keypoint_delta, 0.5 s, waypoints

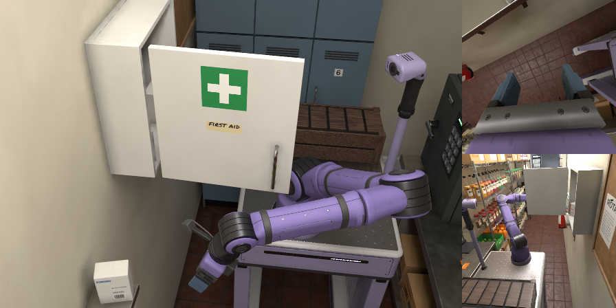R -57 942 712, -42 90 12, 36 4 93, 76. Camera 2168, 1 62 78, 100 -1 0

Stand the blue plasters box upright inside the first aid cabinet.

R408507558473453445382445456
